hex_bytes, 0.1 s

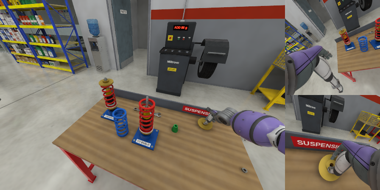R 436 557 469, -21 96 20, 68 0 73, 14, tips 14 26 124, 18 65 124, 6 44 64, -10 42 57. L -425 178 172, 0 100 0, 0 0 -100, 96, tips 15 12 123, 21 -106 124, 4 -106 125, -13 -107 122. Base. Head 0 36. Camera 603, 0 58 81, 100 0 0

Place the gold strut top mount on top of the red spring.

86E7C173B8278057B0FFF800800800800800800800800800800800800800800800800800800000800800800800800800800800800800800800800800800800800
